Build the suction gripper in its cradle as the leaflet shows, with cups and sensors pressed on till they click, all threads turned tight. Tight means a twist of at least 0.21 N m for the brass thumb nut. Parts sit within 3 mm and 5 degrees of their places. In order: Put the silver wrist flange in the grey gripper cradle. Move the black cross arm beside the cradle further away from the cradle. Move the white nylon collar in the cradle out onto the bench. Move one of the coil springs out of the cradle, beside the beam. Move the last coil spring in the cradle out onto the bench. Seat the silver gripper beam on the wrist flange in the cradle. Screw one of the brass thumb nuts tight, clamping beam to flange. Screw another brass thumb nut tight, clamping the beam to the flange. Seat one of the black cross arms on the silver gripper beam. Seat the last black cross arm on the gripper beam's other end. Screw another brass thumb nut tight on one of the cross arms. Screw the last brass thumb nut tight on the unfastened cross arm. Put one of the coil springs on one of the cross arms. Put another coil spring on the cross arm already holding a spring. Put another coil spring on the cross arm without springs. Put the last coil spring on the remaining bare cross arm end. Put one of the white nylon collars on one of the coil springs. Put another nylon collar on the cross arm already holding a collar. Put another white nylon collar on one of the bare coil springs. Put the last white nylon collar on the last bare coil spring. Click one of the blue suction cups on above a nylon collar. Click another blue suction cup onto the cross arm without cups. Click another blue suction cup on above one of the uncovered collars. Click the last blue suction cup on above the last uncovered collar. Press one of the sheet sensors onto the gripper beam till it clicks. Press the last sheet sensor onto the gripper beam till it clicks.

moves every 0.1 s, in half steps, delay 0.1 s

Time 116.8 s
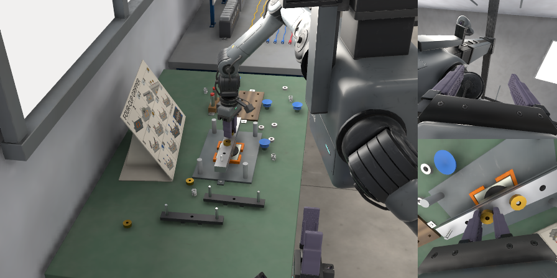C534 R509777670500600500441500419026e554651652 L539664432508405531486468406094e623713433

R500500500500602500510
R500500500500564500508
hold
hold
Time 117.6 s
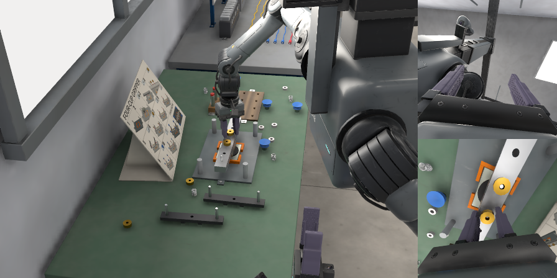C534 R509777670500600500406500465034e554651652 L539664432508405531486468406094e623713433

R500500500500412500500
R500500500500394500500
R500500500500390500500
R500500500500390500500
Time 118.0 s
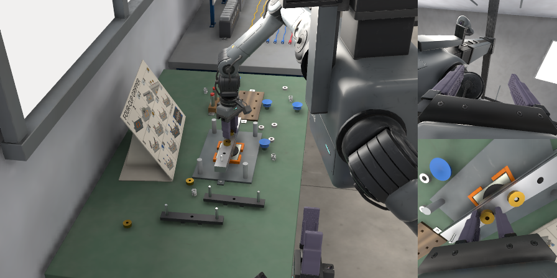C534 R509777670500600500448500415034e554651652 L539664432508405531486468406094e623713433

R500500500500392500500
R500500500500392500500
R500500500500390500500
R500500500500390500500
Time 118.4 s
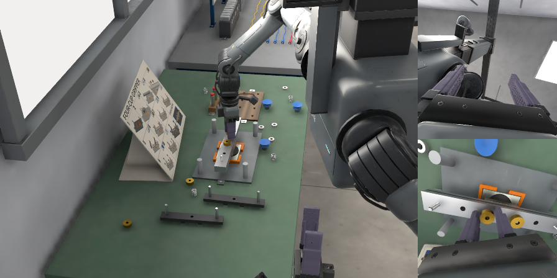C534 R509777670500600500529500404034e554651652 L539664432508405531486468406094e623713433

R500500500500392500500
R500500500500390500500
R500500500500390500500
R500500500500390500500
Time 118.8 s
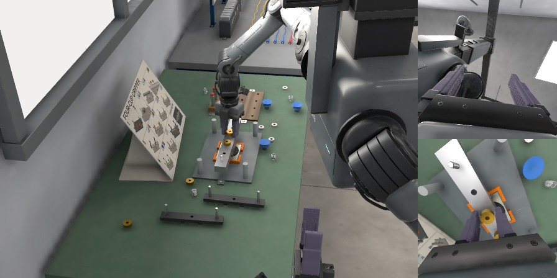C534 R509777670500600500591500459034e554651652 L539664432508405531486468406094e623713433

R500500500500392500500
R500500500500392500500
R500500500500390500500
R500500500500390500500
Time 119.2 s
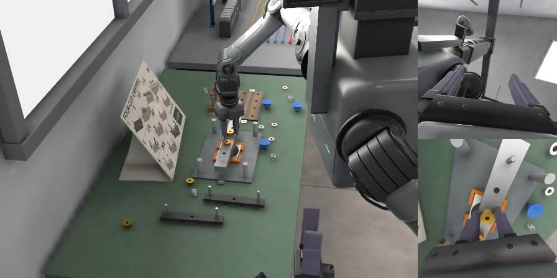C534 R509777670500600500592500540034e554651652 L539664432508405531486468406094e623713433

R500500500500392500500
R500500500500392500500
R500500500498390501500
R500500500498390501500
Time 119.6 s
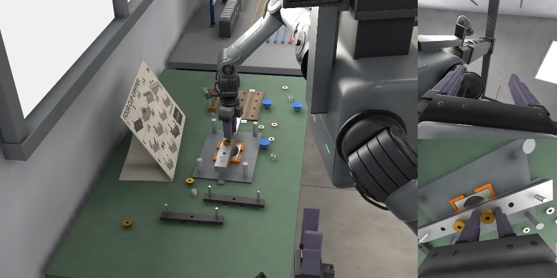C534 R509778670500600500531500595034e554651652 L539664432508405531486468406094e623713433

R500500500500392500500
R500500500500392500500
R500500500500390500500
R501500502500390500500
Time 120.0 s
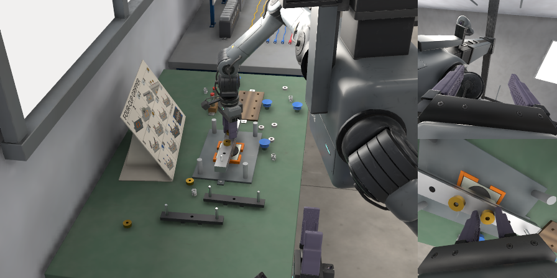C534 R509778670500600500449500586034e554651652 L539664432508405531486468406094e623713433

R500500500500398500466
R500500500500438500500
R500500500500480500500
hold
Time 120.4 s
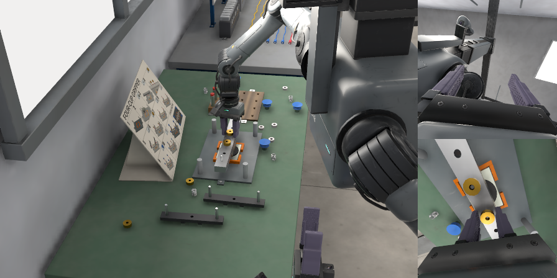C534 R509778670500600500410500543029e554650652 L539664432508405531486468406094e623713433

hold
hold
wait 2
R500500500500546500500
R500500500500594500500
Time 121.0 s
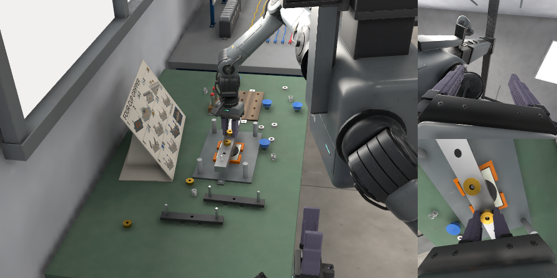C534 R509778670500600500412500547026e554650652 L539664432508405531486468406094e623713433

R500500500500608500500
R500500500500608500500
R500500500500610500500
R500500500500610500500
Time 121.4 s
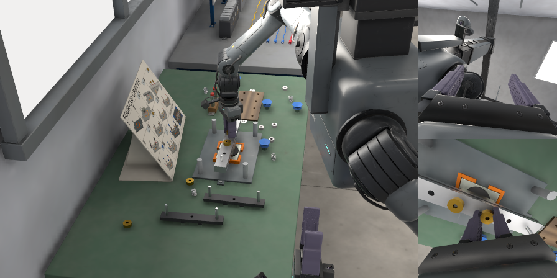C534 R509778670500600500475500597026e554651652 L539664432508405531486468406094e623713433

R500500500500608500500
R500500500500610500500
R500500500500610500500
R500500500500610500500
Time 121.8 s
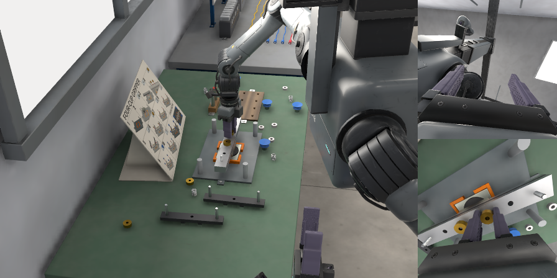C534 R509778670500600500556500583026e554651652 L539664432508405531486468406094e623713433

R500500500500608500500
R500500500500608500500
R500500500500610500500
R500500500500610500500
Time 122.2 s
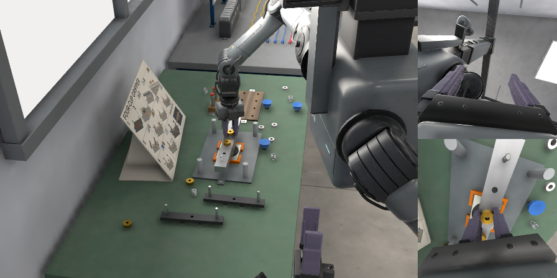C534 R509778670500600500599500513026e554651652 L539664432508405531486468406094e623713433

R500500500500610500500
R500500500500610500500
R500500500500608500500
R500500500500608500500
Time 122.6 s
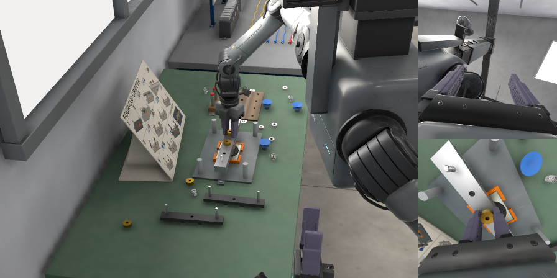C534 R509778670500600500575500434026e554650652 L539664432508405531486468406094e623713433

R500500500500610500500
R500500500500610500500
R500500500500610500500
R500500500500610500500
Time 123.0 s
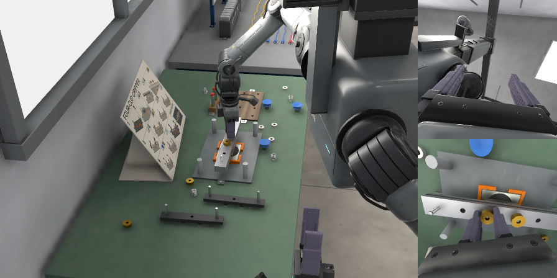C534 R509778670500600500501500400026e554650652 L539664432508405531486468406094e623713433

R500500500500610500500
R500500500500608500500
R500500500500608500500
R500500500500602500510
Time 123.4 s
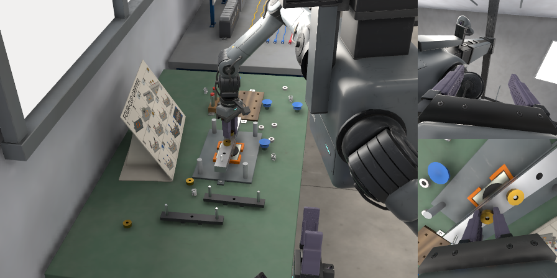C534 R509778670500600500426500433026e554651652 L539664432508405531486468406094e623713433

R500500500500562500508
R500500500500520500500
hold
hold
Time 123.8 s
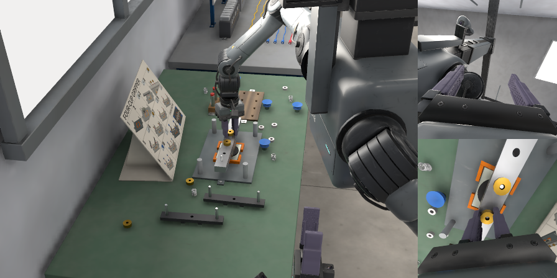C534 R509778670500600500406500466032e554651652 L539664432508405531486468406094e623713433

R500500500500500500500
R500500500500492500500
R500500500500454500500
R500498500500412500500
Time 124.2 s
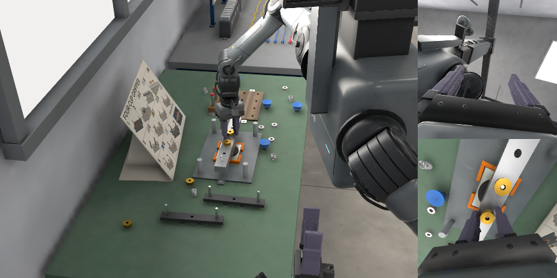C534 R509778670500600500409500459034e554651652 L539664432508405531486468406094e623713433

R500498500500394500500
R500500500500390500500
R500502500500390500500
R500500500500392500500
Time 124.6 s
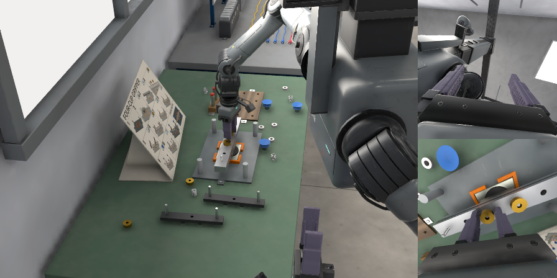C534 R509778670500600500467500406034e554650652 L539664432508405531486468406094e623713433

R500500500500392500500
R500500500500390500500
R500500500500390500500
R500500500500390500500
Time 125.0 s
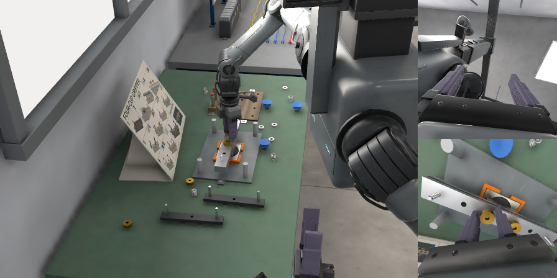C534 R509778670500600500549500413034e554650652 L539664432508405531486468406094e623713433

R500500500502390499500
R500500500502392499500
R500500500500392500500
R500500500500390500500
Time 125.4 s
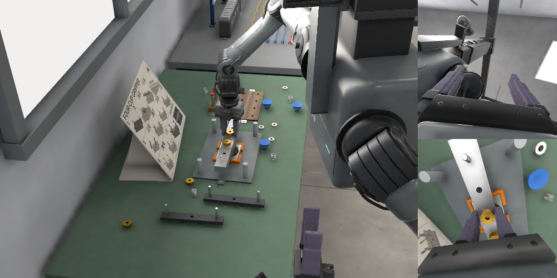C534 R509778670500600500598500478034e554651652 L539664432508405531486468406094e623713433

R500500500500390500500
R500500500500392500500
R500500500500392500500
R500500500500390500500
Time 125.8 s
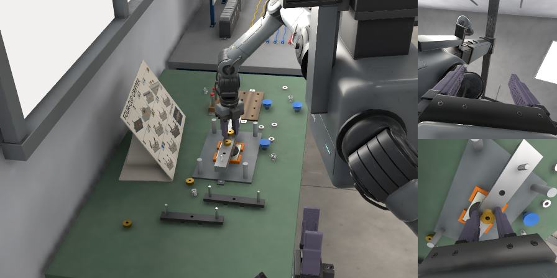C534 R509778670500600500581500559034e554651652 L539664432508405531486468406094e623713433

R500500500500390500500
R500500500500390500500
R500500500500392500500
R500500500500392500500
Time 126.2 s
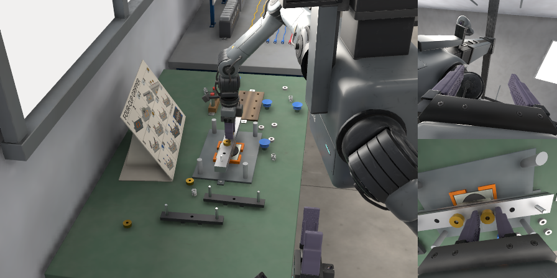C534 R509778670500600500510500600034e554650652 L539664432508405531486468406094e623713433

R500500500500390500500
R500500500500390500500
R500500500499390498500
R500500500499398498466
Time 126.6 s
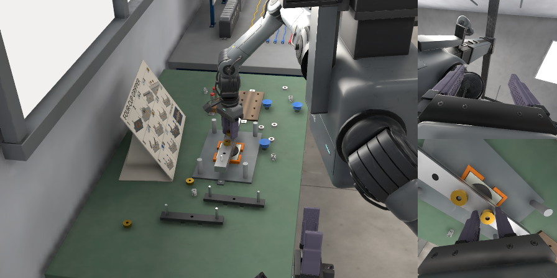C534 R509778670500600500432500573034e554650652 L539664432508405531486468406094e623713433

R500500500500438500500
R500500500500480500500
hold
hold
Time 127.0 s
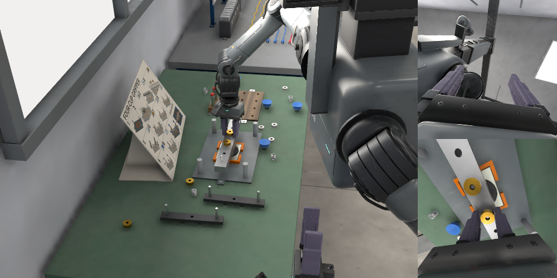C534 R509778670500600500409500542027e554651652 L539664432508405531486468406094e623713433

hold
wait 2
R500500500500548500500
R500500500500594500500
R500500500500608500500
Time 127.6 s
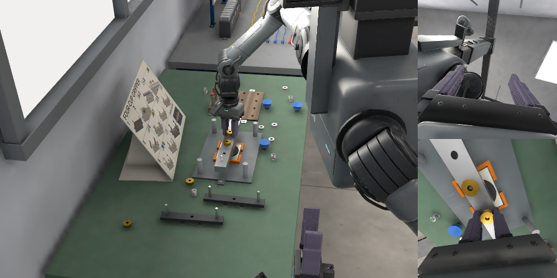C534 R509778670500600500417500556026e554651652 L539664432508405531486468406094e623713433

R500500500500608500500
R500500500500608500500
R500500500500610500500
R500500500500610500500
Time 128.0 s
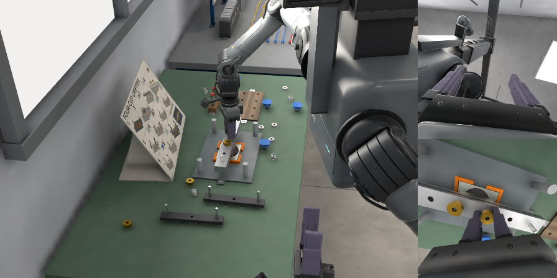C534 R509778670500600500485500599026e554651652 L539664432508405531486468406094e623713433

R500500500500610500500
R500500500500610500500
R500500500500608500500
R500500500500610500500
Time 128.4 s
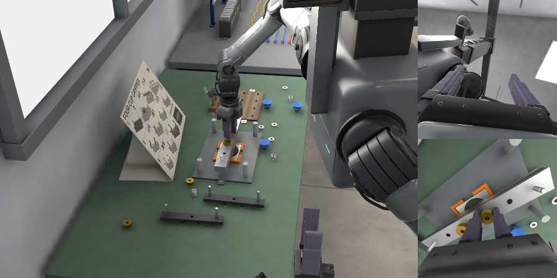C534 R509778670500600500565500576026e554651652 L539664432508405531486468406094e623713433

R500500500500610500500
R500500500500608500500
R500500500500610500500
R500500500500610500500
